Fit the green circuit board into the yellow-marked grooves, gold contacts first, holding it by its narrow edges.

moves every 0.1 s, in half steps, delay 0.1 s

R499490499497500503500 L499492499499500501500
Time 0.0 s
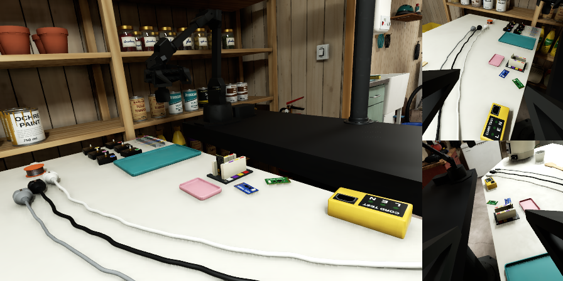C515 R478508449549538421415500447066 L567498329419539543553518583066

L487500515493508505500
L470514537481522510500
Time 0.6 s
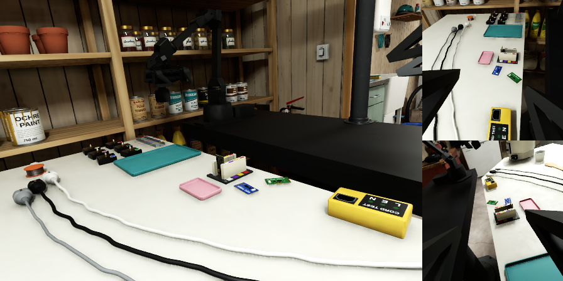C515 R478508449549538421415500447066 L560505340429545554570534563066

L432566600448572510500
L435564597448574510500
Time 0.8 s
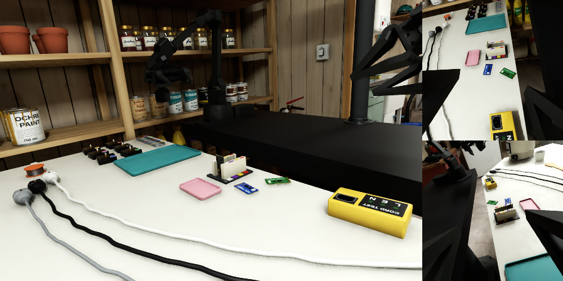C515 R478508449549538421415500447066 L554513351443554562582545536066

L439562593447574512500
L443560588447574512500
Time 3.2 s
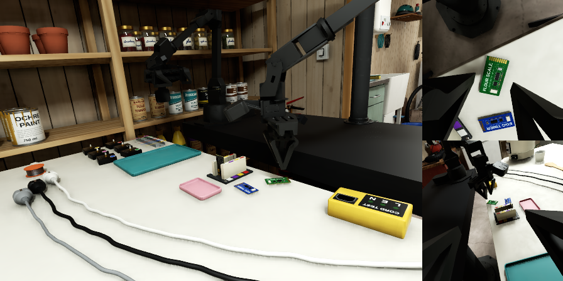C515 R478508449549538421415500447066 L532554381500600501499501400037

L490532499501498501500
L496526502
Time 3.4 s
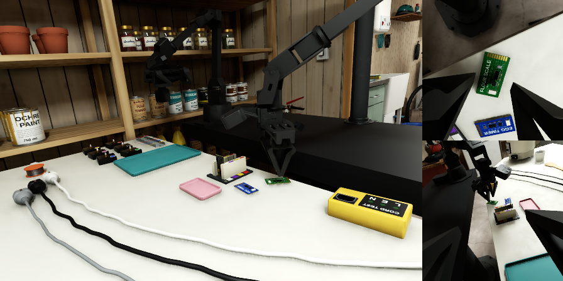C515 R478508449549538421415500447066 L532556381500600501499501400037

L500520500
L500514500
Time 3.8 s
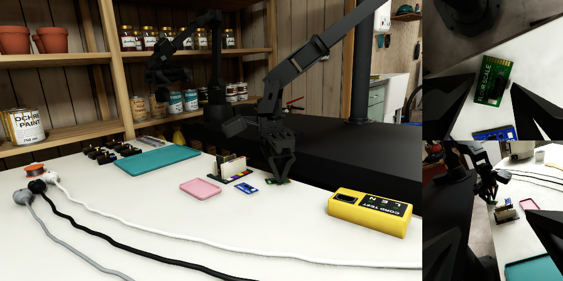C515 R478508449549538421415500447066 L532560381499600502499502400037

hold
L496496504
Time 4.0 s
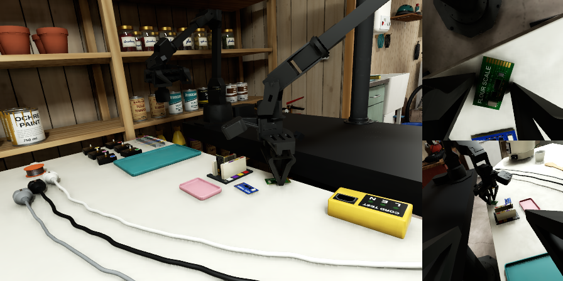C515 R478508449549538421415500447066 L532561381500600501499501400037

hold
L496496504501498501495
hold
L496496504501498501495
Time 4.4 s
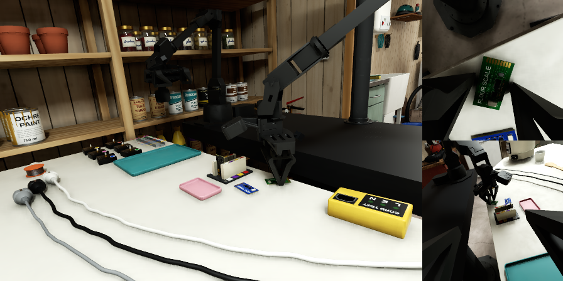C515 R478508449549538421415500447066 L532561380500600501500501400033

L496496507503500503495
L498496509
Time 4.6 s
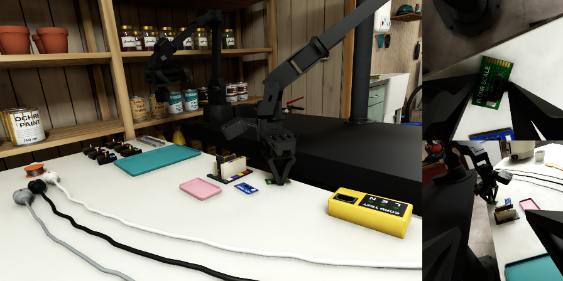C515 R478508449549538421415500447066 L532561380500600501501501400032

L498496509503502503495
hold
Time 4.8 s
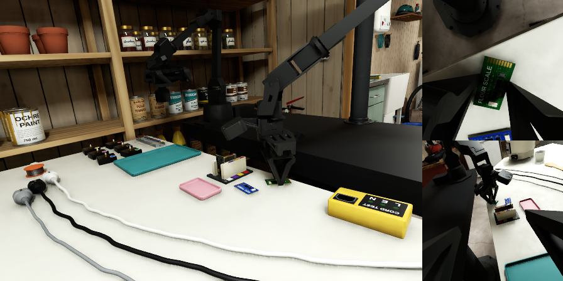C515 R478508449549538421415500447066 L532561380500600501501501400028

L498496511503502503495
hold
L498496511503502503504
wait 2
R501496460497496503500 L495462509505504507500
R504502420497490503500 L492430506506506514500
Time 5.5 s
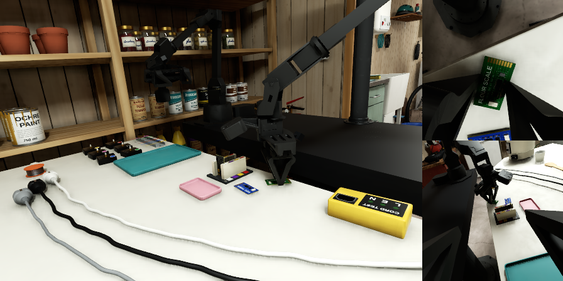C515 R478508449549538421415500447066 L532561380500600501501501400027

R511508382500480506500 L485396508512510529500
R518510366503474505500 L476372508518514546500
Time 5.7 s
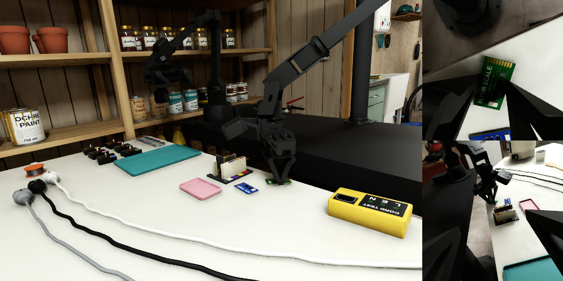C515 R478509445550538422416499445066 L532560380500600501500501400027

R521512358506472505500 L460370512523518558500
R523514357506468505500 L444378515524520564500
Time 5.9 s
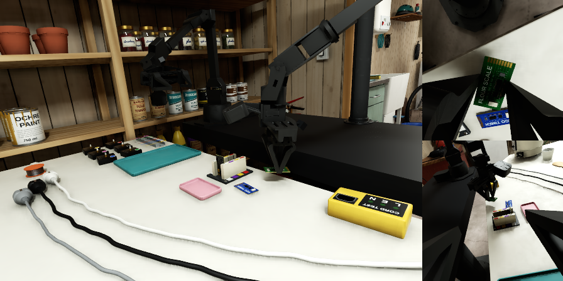C515 R480510435555540427420500440066 L531552380491599505496505400028

R526516357507466507500 L421402523525518562500
R530516358507462507500 L402424528522514557500
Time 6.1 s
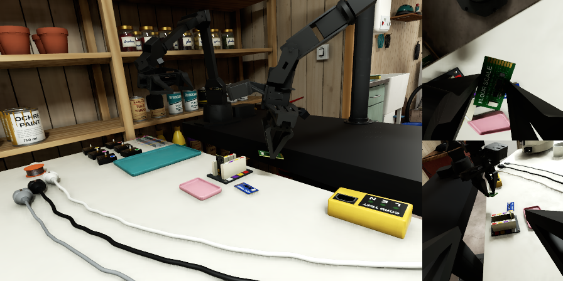C515 R481512424561542433426501433066 L527543382476596512489510401028

R540520362509458508500 L400444529520512547500
R547524365510454506500 L408454528515508537500
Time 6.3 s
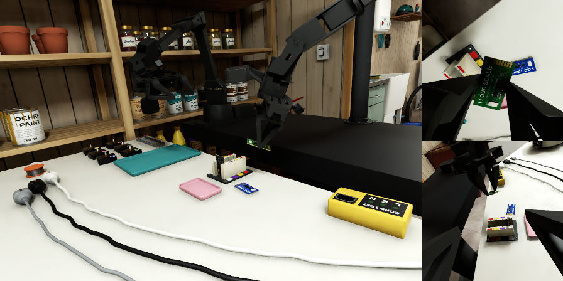C515 R484515410568546443434503425066 L519538384459589521481514403027

R555528381512450508500 L432470520510504525500
R559530400512446508500 L457476512
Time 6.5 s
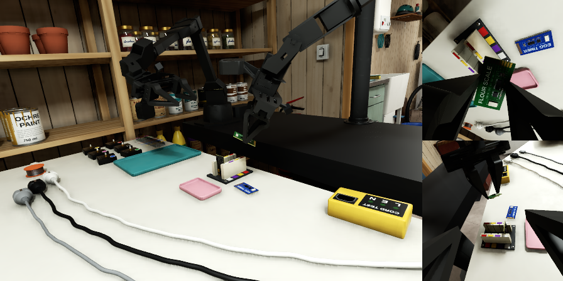C515 R488519399574549454444506417066 L512535386452584525476515404027

R558524431510450506500
R551518457509456505500
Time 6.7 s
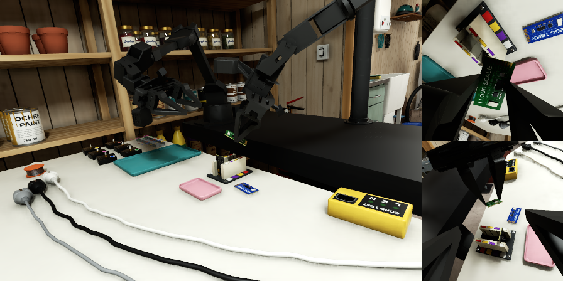C515 R493522391579552467457509410066 L510535387450583526476515404027

R536504478504472504500
hold
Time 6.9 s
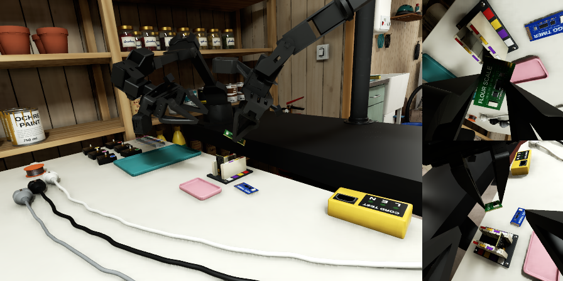C515 R496525389581553477466512407066 L510535387450583526476515404027

hold
R498484496496498502500
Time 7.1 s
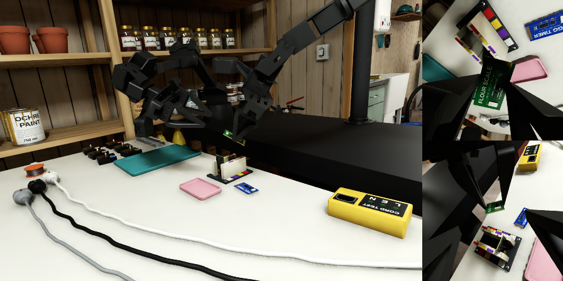C515 R499526388582554483471513405066 L510535387450583526476515404027

hold
hold
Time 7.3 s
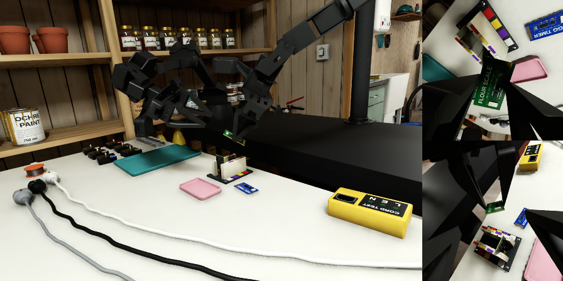C515 R498526388582554483472513405066 L510535387450583526476515404027

R511500494496500502493
R524514492
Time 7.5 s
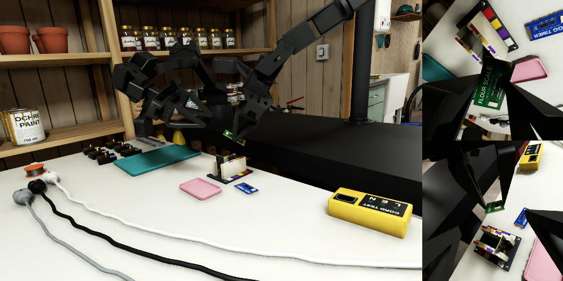C515 R498526388582554483472513405066 L510535387450583526476515404027

R535510491495500503493
R543492490492500503500
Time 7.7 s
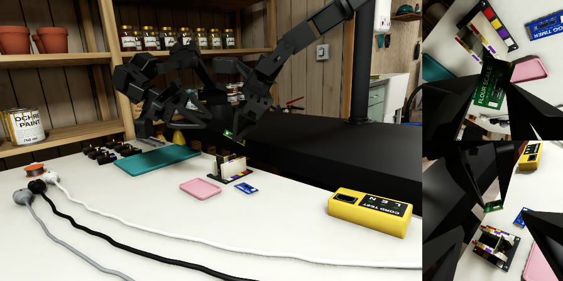C515 R499529387582555482471513405052 L510535387450583526476515404027

R543480490490500502494
R539470489
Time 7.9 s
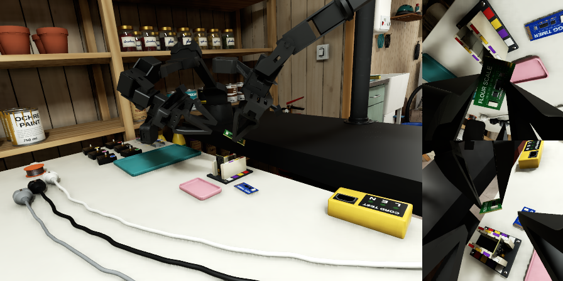C515 R503532387582555483471513405046 L510535387450583526476515404027

R531462490
R525460490
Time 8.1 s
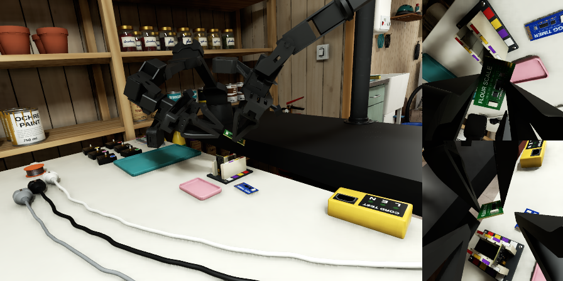C515 R506533386582555483471513405046 L510535387450583526476515404027

R518460492
R512458492
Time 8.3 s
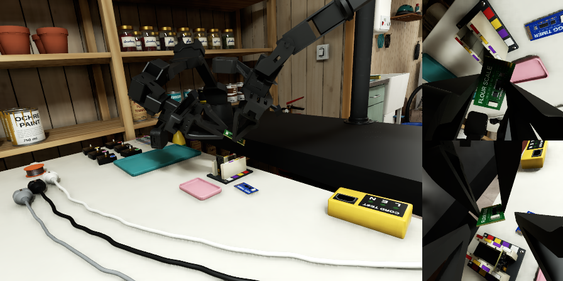C515 R507534386582555483471513405046 L510535387450583526476516404027

hold
hold
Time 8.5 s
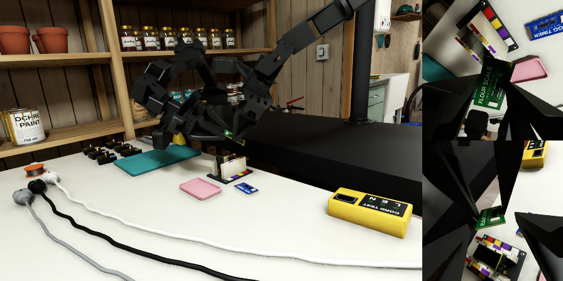C515 R508534386582555482471513405046 L510535387450583526476516404027

hold
R505454494489500501495
hold
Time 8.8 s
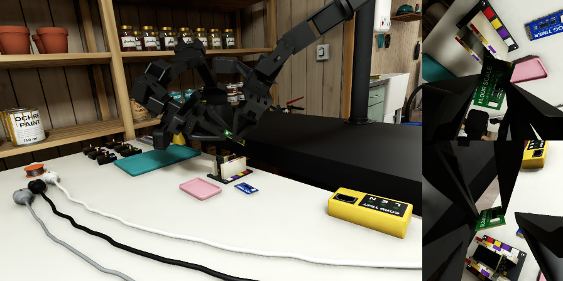C515 R508534386582555482471513405046 L510535387450583526476516404027

hold
R505452494490500502495
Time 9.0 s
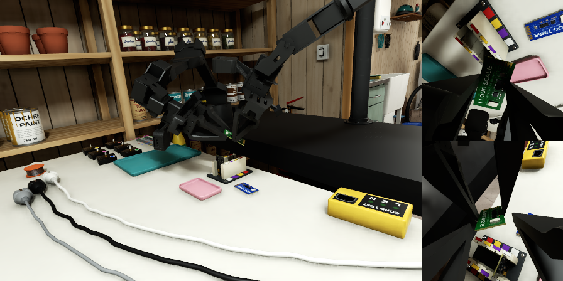C515 R508535386582555482471513405041 L510535387450583526476516404027

hold
R502452494490500502495
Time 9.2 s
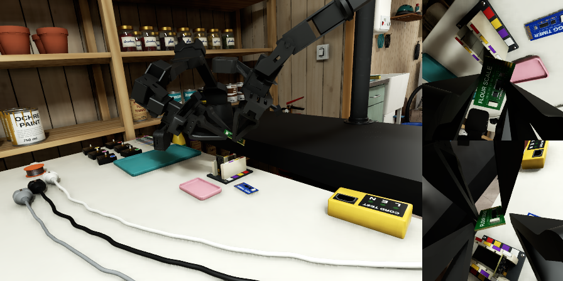C515 R508535386582555482471513405036 L510535387450583526476516404027

R502452494
R502452494490500502495
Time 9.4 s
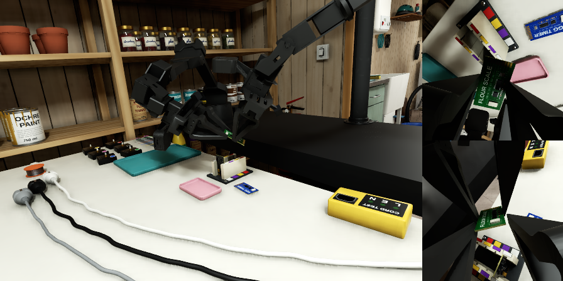C515 R509535386582555482471513405031 L510535387450583526476516404027

hold
R502452494490500502495
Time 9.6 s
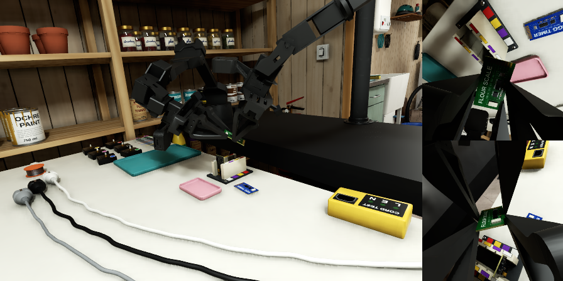C515 R508535386582555482471513405028 L510535387450583526476515404027

hold
R502452494490500502495
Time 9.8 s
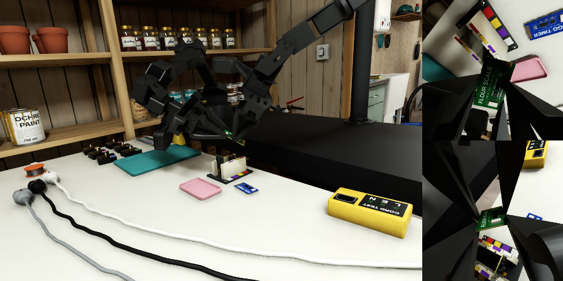C515 R508535386582555482471513405027 L510535387450583526476515404027

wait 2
R502452494490500502490 L490482505503500505519
hold
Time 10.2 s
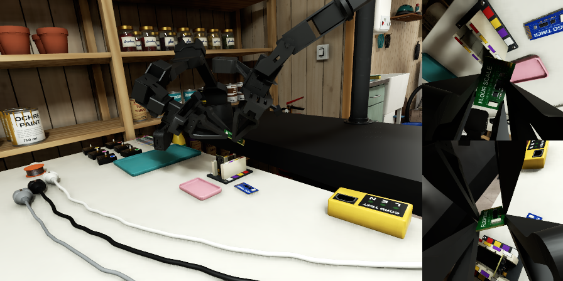C515 R508535386582555482471512405027 L510535387450583526476516404028

hold
hold
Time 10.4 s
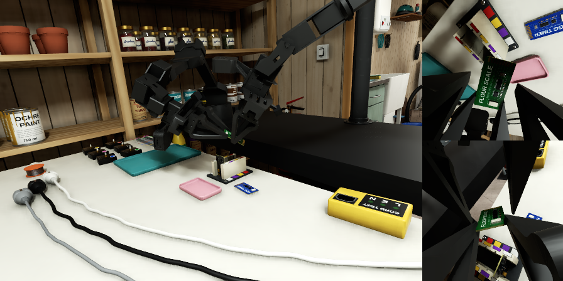C515 R508535386582555482471512405027 L510535387450583526476516404046

L505470491
L531446471
R504446498488494508500 L558426444502500504500
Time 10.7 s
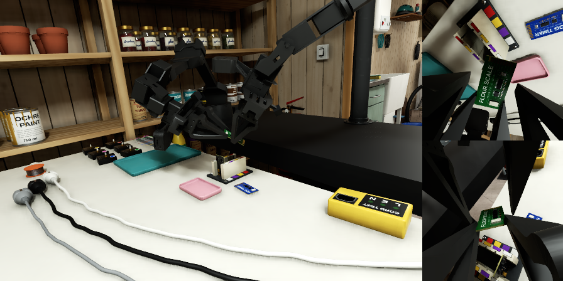C515 R508535386582555482471512405027 L510535387450583526476516404046

R506436508483484519500 L575410422
R510426519475470534500 L584422409
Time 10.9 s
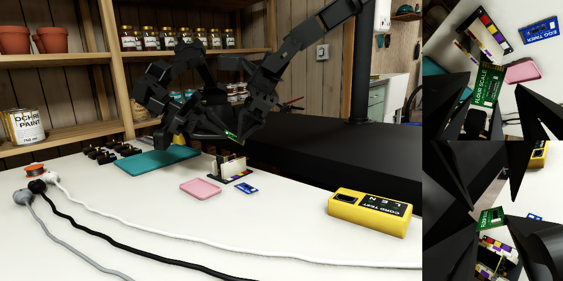C515 R508535386581555483471512405027 L514533384451583526475515404046

R516418527470458546500 L588438401502498504500
R517420529469450556500 L588452401
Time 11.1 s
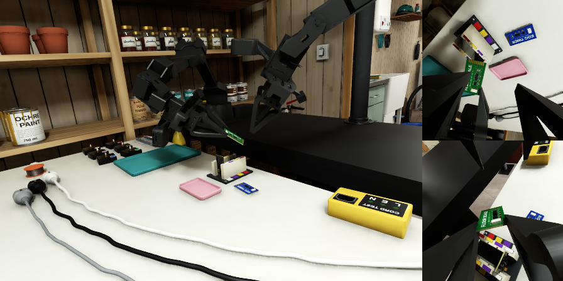C515 R509533388577563487479506402027 L522526375450583526475515404046

R516430527469448558500 L582462407
R511442523470448561500 L565472427
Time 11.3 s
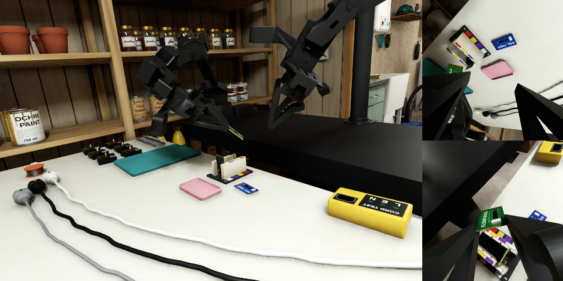C515 R510530391568573494493498400027 L530524366450583526475515404046

R507456519470448561500 L540478458503498503500
R502464515471448563500 L519482482
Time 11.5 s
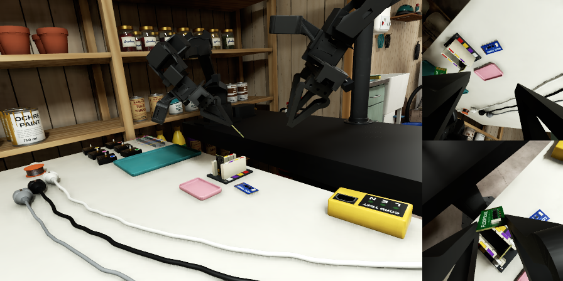C515 R511530393556583498509492401027 L535523360450583526475515404046

R499474513472448561500
R499478507472450558500
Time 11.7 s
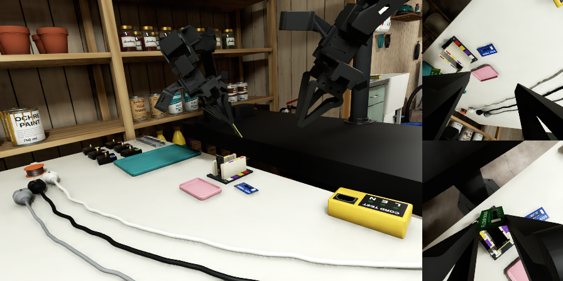C515 R511530395541591501526489404027 L536522359451583526476516404046

R496480502472452555500
R496478499473458551500
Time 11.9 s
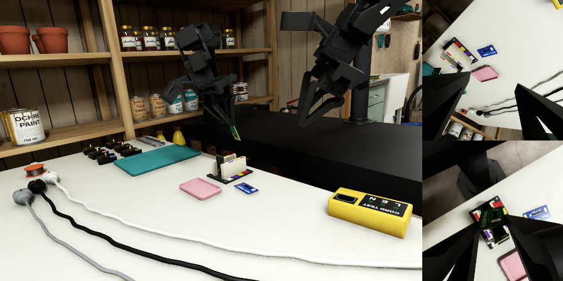C515 R511531395530595501538489408027 L536523359451583526476516404046

R494478498476464545500
R494488498481472534500
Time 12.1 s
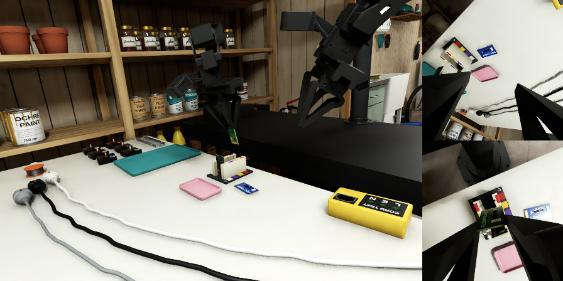C515 R511533396513599499553492416027 L536523359451583526476516404046

R494510498486482522500
R494518498492490512500
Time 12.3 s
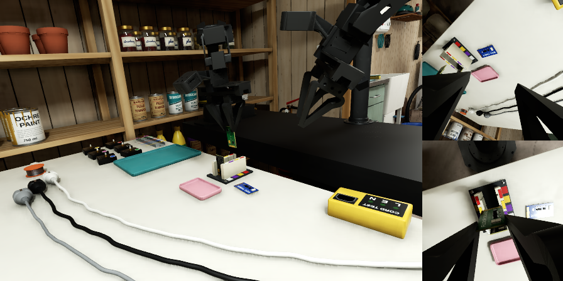C515 R511535396505600497559494420027 L536523359451583526476516404046

R496504496
hold
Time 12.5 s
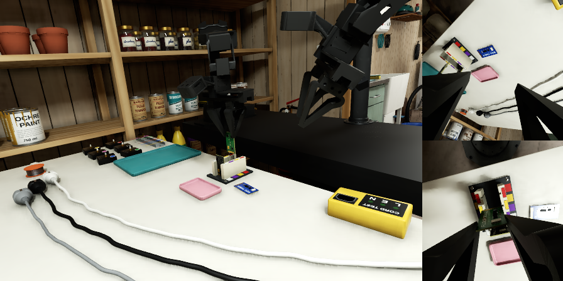C515 R510539396501600496562496422027 L536523359451583526476516404046

hold
hold
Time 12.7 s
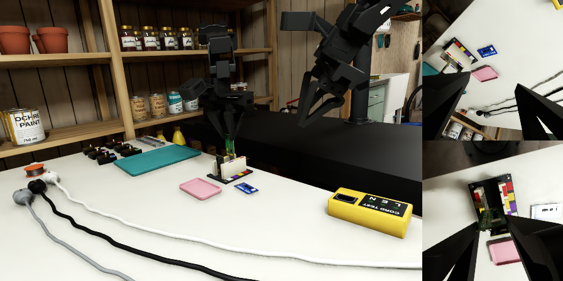C515 R510539396500600495562496422027 L536523359451583526476516404046

R502486494494500500500
R504488493494502500500
R504490493
R504490493494502500500
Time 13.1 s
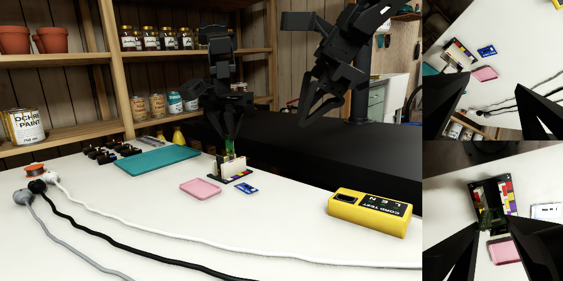C515 R510539396500600495562496422027 L536523359451583526476516404046

R504490493494502500500
R505490494
